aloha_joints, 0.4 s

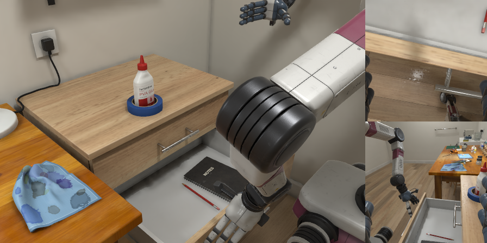R joints 132 20 14 86 53 -84 -53, 563 -73 531, -26 96 -9, 96 27 1, 126, tips 0 -75 145, 23 74 147, 0 74 147, -23 74 147. L joints 52 77 69 119 -8 41 19, 318 387 105, 37 0 -93, 14 -99 6, 126, tips 0 76 145, 23 -74 147, 0 -74 147, -23 -74 147. Torso joints 140. Camera -9 906 800, 59 -62 -52, -72 -70 0
[0.909, 1.348, 1.202, 2.069, -0.131, 0.712, 0.330, 1.00, 0.000, 0.076, 0.145, 0.023, -0.074, 0.147, 0.000, -0.074, 0.147, -0.023, -0.074, 0.147, 2.296, 0.346, 0.247, 1.496, 0.931, -1.458, -0.920, 1.00, 0.000, -0.075, 0.145, 0.023, 0.074, 0.147, 0.000, 0.074, 0.147, -0.023, 0.074, 0.147, 0.140]

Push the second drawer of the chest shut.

[0.954, 1.322, 1.210, 2.030, -0.082, 0.694, 0.301, 1.00, 0.000, 0.076, 0.145, 0.023, -0.074, 0.147, 0.000, -0.074, 0.147, -0.023, -0.075, 0.146, 2.292, 0.344, 0.248, 1.490, 0.931, -1.460, -0.918, 1.00, 0.000, -0.075, 0.145, 0.023, 0.074, 0.147, 0.000, 0.074, 0.147, -0.023, 0.074, 0.147, 0.140]
